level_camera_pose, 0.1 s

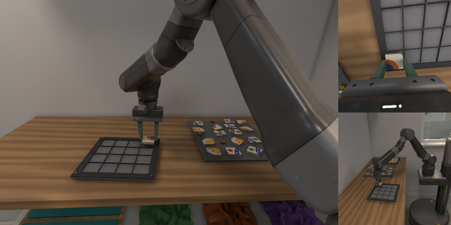R -71 340 650, 0 100 0, -100 0 2, 47. Base. Camera 387, 1 34 94, 100 -3 0
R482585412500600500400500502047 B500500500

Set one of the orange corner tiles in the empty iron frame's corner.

R482587413500600500400500502038
